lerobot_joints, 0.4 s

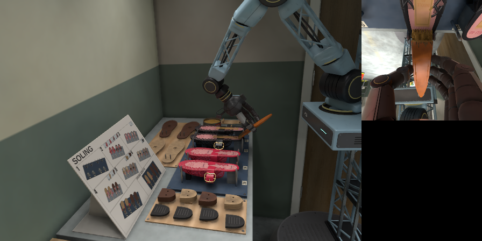R joints -23 38 -39 123 13 67 71, 405 -80 135, -65 2 -76, -12 -99 7, 37, tips 0 -31 175, 30 29 178, 0 29 178, -30 29 178. Torso joints 489. Camera 593 1146 604, 12 -94 -33, -99 -10 -6
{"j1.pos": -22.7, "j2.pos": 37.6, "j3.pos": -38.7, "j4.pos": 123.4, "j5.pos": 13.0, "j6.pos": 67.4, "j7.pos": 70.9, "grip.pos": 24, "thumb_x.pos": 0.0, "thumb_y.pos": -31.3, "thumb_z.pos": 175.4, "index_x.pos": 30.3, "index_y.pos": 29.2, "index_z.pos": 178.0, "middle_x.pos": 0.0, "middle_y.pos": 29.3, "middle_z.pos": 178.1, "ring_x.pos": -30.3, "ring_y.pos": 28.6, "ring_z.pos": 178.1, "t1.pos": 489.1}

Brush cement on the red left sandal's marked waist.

{"j1.pos": -25.5, "j2.pos": 36.3, "j3.pos": -38.1, "j4.pos": 119.9, "j5.pos": 13.7, "j6.pos": 72.5, "j7.pos": 74.5, "grip.pos": 15, "thumb_x.pos": 0.0, "thumb_y.pos": -8.2, "thumb_z.pos": 167.4, "index_x.pos": 30.3, "index_y.pos": 15.3, "index_z.pos": 174.2, "middle_x.pos": 0.0, "middle_y.pos": 14.4, "middle_z.pos": 174.1, "ring_x.pos": -30.3, "ring_y.pos": 15.8, "ring_z.pos": 174.1, "t1.pos": 489.0}
